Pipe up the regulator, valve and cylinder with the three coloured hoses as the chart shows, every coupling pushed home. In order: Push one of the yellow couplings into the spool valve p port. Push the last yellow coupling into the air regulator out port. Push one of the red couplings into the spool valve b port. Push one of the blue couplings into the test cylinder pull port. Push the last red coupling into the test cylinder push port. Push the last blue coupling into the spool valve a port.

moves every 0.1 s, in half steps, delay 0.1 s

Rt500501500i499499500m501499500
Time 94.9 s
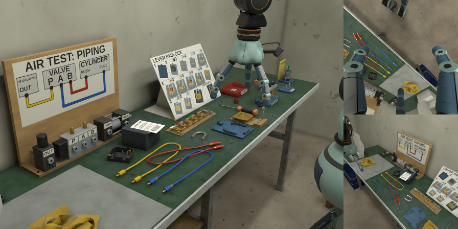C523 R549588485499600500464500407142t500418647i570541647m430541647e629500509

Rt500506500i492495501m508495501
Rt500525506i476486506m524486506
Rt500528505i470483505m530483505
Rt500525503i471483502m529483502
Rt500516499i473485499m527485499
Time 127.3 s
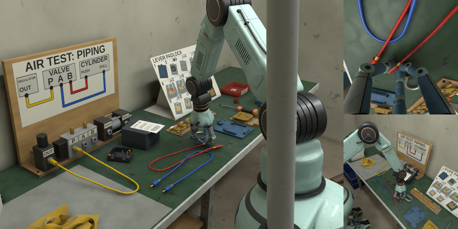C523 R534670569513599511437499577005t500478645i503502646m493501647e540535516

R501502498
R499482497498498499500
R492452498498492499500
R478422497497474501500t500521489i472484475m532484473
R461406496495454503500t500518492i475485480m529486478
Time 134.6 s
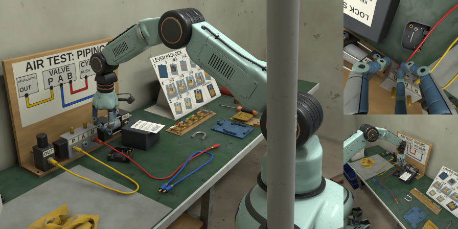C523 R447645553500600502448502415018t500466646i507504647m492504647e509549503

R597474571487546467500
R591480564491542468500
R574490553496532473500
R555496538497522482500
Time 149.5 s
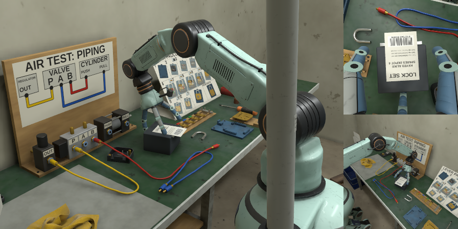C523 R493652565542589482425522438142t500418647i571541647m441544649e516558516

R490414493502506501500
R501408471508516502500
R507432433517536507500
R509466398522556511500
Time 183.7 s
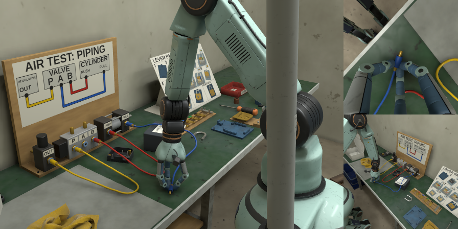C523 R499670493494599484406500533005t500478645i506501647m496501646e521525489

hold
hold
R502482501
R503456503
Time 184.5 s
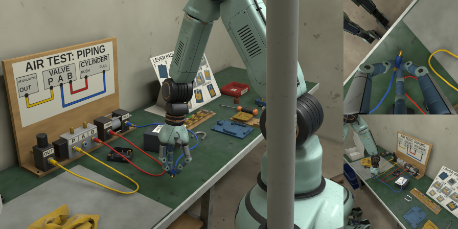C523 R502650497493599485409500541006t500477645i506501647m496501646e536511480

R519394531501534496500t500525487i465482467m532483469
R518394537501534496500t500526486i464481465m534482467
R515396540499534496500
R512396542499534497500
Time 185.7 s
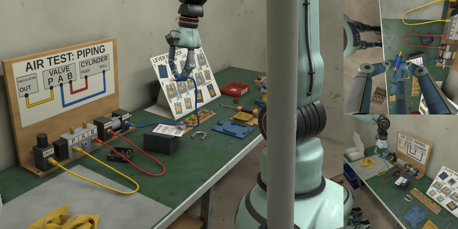C523 R508582526488599493464502593005t500478645i506501647m497501646e561500459

R481410553498532499500
R478422550500528500500
R479436540500522500500
R483454528500514500500
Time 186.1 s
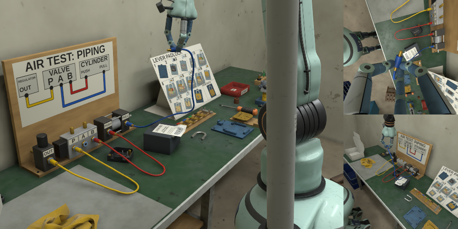C523 R504565536488599495484503599005t500478645i506501647m497501646e557501465

R488476517500508500500
hold
hold
hold
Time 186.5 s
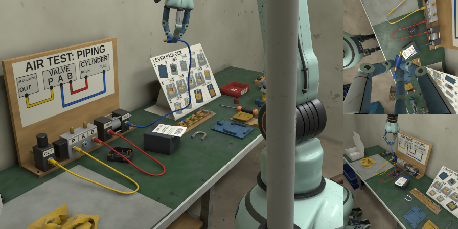C523 R502562538487599495488503599005t500478645i506501647m497501646e556502468

R478516485
R453534468
R432548455500502500500
R422558448502506501500
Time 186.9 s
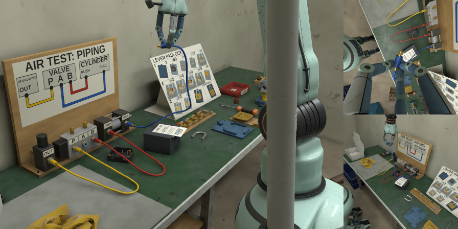C523 R493568532487599495489503599005t500478645i506501647m497501646e555502467

R418564447500518500500
R415570450500530500500
R416576461501534498500
R415582471501536498500
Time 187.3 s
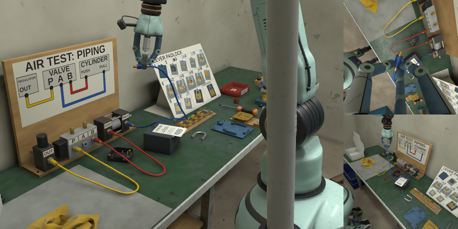C523 R475583522488599498507503600005t500478645i506501647m497501646e548504469

R419588485500536500500
R422592496499536502500
R426596508501536503500
R430598516502536501500
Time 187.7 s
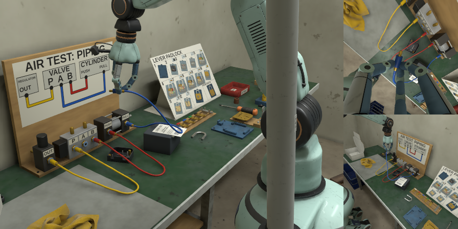C523 R458603520488599501534503594005t500478645i506501647m497501646e533511475

R435600521502538501500
R437604526501538503500
R446606531501536503500
R457608537501536503500
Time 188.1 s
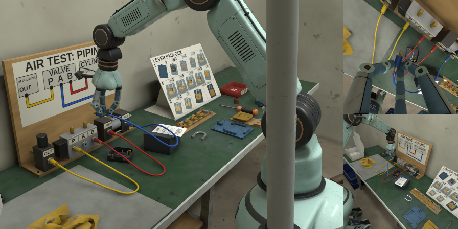C523 R444626525489599505558502581005t500478645i506501647m497501646e518524483

R468610542501534503500
R477610545501530503500
R481598540501518503500
R483584533
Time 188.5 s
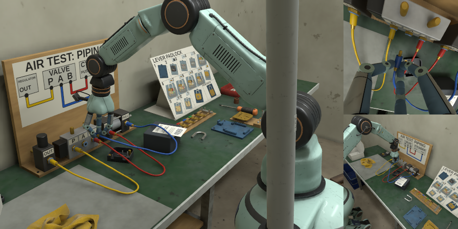C523 R438649534490599507574503568005t500478645i506501647m497501646e507540491

R487562521501502503500
R488542513
R494522506t500523488i466483469m531483471
Rt500518492i471486478m525487480
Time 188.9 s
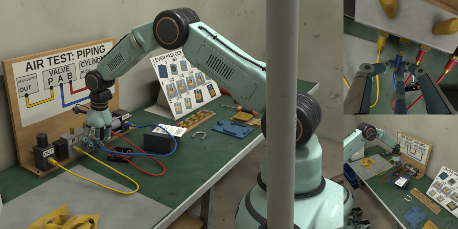C523 R435659537489599507574503567005t500478645i506501647m497501646e503548494

hold
Ri471486477m525487479
R498500499
hold
hold
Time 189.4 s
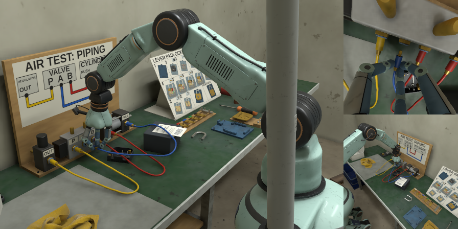C523 R435659537489599508574503567006t500477645i506501647m496501646e503548494

R495500503502504501500
R492502506503508503500
R489502507
R489500507
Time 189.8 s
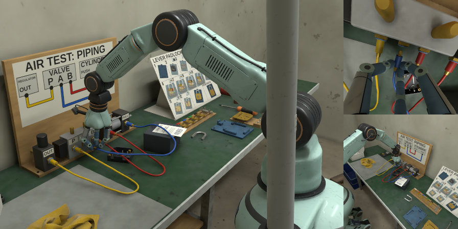C523 R434659538488599509576504565006t500477645i506501647m496501646e503549494

R491500508
R492500506
R492500506
R489500507
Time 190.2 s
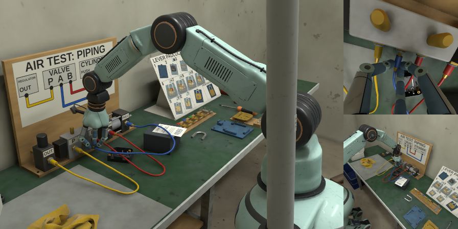C523 R432659539488599509576503564006t500477645i506501647m496501646e502551495

R489500507t500521490i469484473m529485475
Rt500523488i466483469m532483471
Rt500526486i464481465m534482467
hold
R492498506t500530482i461479457m538480459
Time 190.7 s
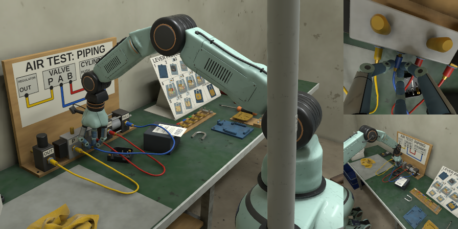C523 R432659540488599509576503565005t500478645i505501647m496501646e502551495

R481498515t500537474i456476441m543477443
R469500524t500538472i455476438m544476440
R472500521
Ri455475437m544475439
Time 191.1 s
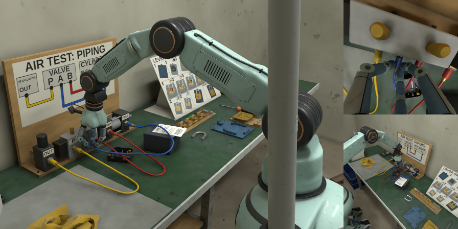C523 R430659541489599508576503565004t500480644i504502647m495502646e500555496

hold
hold
R488500511t500536474
R496504505t500532477i458474438m547474437
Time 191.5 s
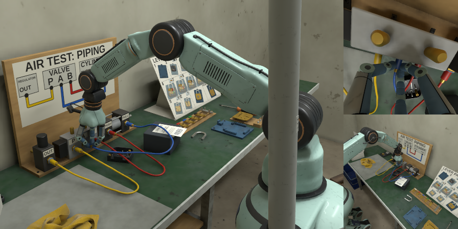C523 R429658541488599508576503565003t500483642i502503646m493503647e500554496

R499504502
R503504499t500533477
hold
R502504501
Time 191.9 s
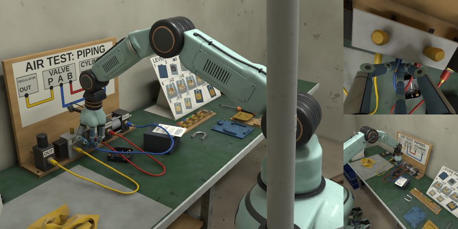C523 R429658541487599509576504565002t500483642i503502646m494502647e501553495

hold
hold
Rt500502497i479488481m525487480
Rt500479500i504502500m499502500
Rt500476499
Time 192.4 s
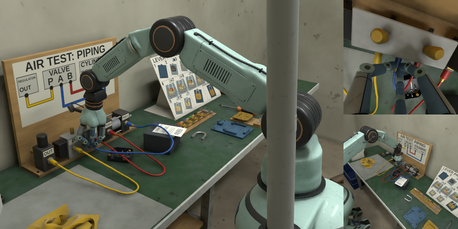C523 R430658541487599509576504564007t500477641i505501646m494501646e501553496

Rt500474499
Rt500496502
Rt500507504
Rt500516507
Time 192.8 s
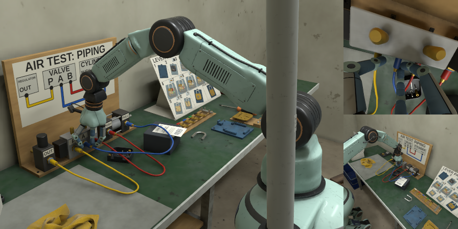C523 R430659541487599509576504564021t500461644i507504647m492504647e501553495

Rt500509503
Rt500502501
Rt500497499
hold
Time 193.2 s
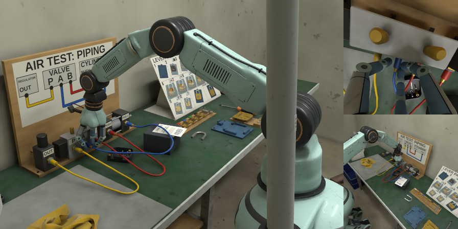C523 R430659541488599509576504564017t500468647i507504647m492504647e501553495

Rt500498500
R500496500
R503470499
R508440496
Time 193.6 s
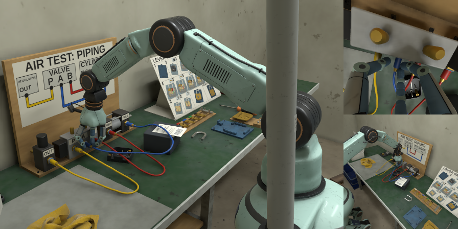C523 R430656541487599509576504564018t500466647i507504647m492504647e502551495

R525420500501500503500
R549416505502500507500
R579434510503500516500
R604456516505500523500
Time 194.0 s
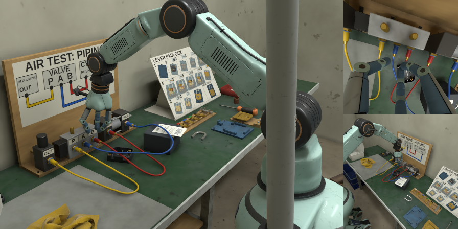C523 R440640542481597511576507565018t500466647i507504647m492504647e513534492

R616472518507500525500
R614480519507498525500
R598486516505498523500
R584490514505500518500
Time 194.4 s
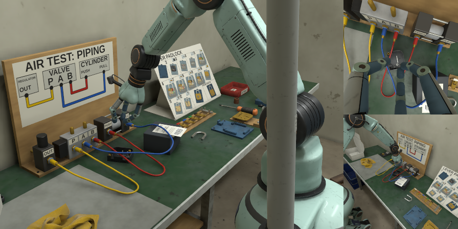C523 R463634546462591516573519566018t500466647i507504647m492504647e531519490

R575490513505500516500
R575490513505498516500
R575490513505498516500
R580488513505500518500
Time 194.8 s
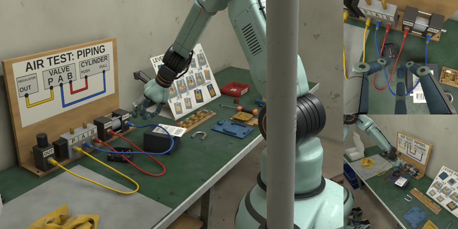C523 R480632549451585519570525567018t500466647i507504647m492504647e541513489

R591488516508500521500
R607492519509498526500
R608504522509498526500
R601518519507500523500
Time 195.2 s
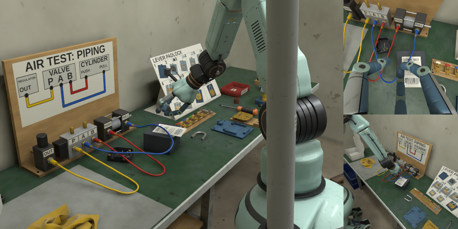C523 R502631553437574523564534569018t500466647i507504647m492504647e552511492

R581526515507500517500
R558528510505498510500
R532520506
R510508501500500500500
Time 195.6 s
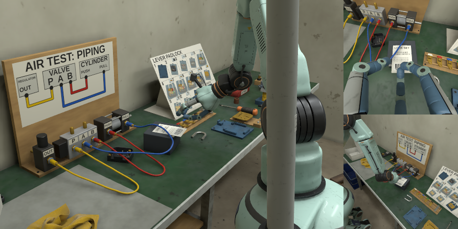C523 R515635556430567525561537570018t500466647i507504647m492504647e558516502

hold
R498500499
Rt500489500i510506500m490506500
Rt500467500i512507499m488507499
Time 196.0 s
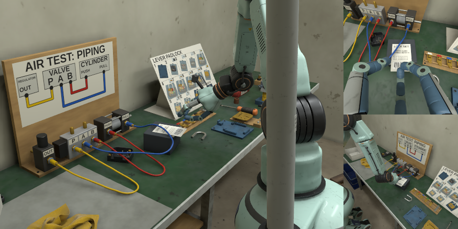C523 R515636556430567526561537570022t500464647i509505647m491505647e558516502

Rt500476502i520512504m487508499
Rt500484501i529517506m484510500
Rt500490501i529517504m482511501
Rt500489500i530517499m483510500
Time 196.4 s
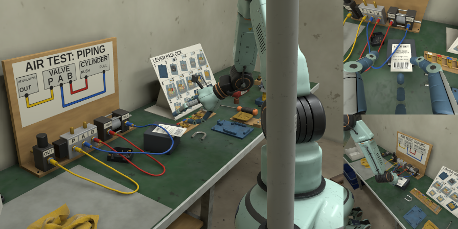C523 R515636556430567526561537570078t500435649i538522652m472516647e558516502

Rt500489500i528516496
Rt500489499i522513496
Rt500489498i515509496m498501500
Rt500493498
